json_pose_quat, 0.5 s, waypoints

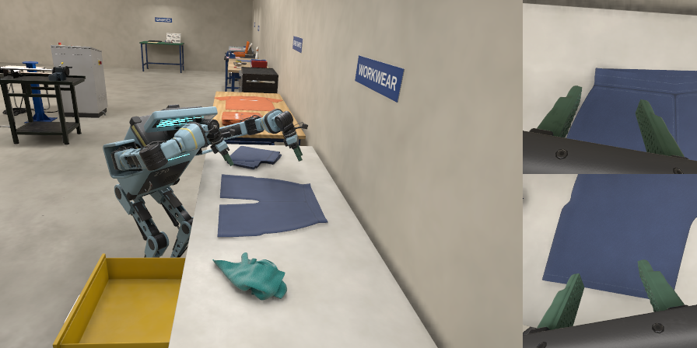R 484 97 953, 20 42 -88, 91 -42 0, 64. L 727 371 976, 39 26 -89, 55 -84 -1, 64. Base. Camera 1682 -1123 1614, -58 72 -39, 76 64 5
{"right": {"position": [0.484, 0.097, 0.953], "rotation": [0.129, -0.818, -0.522, -0.203], "gripper": 0.064}, "left": {"position": [0.727, 0.371, 0.976], "rotation": [0.071, -0.931, -0.276, -0.229], "gripper": 0.064}, "base": [0.000, 0.000, 0.000]}

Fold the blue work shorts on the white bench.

{"right": {"position": [0.429, 0.160, 0.895], "rotation": [0.131, -0.813, -0.529, -0.203], "gripper": 0.053}, "left": {"position": [0.754, 0.384, 0.900], "rotation": [0.070, -0.929, -0.280, -0.231], "gripper": 0.053}}
